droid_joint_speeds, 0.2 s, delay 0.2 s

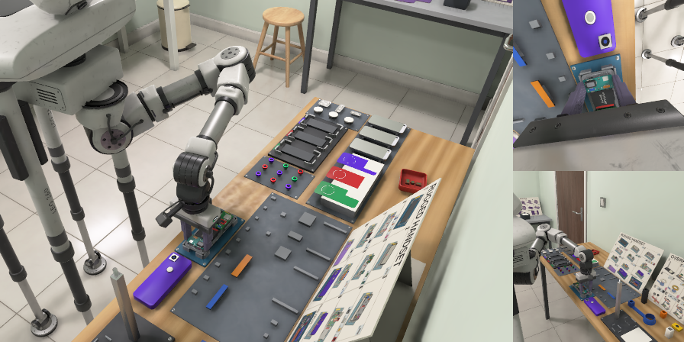R joints -50 108 86 137 75 80 13, 544 -113 37, 0 0 -100, -99 16 0, 49. Torso joints 487. Base. Camera 918 -726 870, -26 71 -65, 93 37 3

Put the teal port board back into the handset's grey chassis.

[-0.03, -0.01, 0.01, 0.01, 0.01, 0.00, 0.02, 0.64, 0.000, 0.000, 0.000, 0.00]
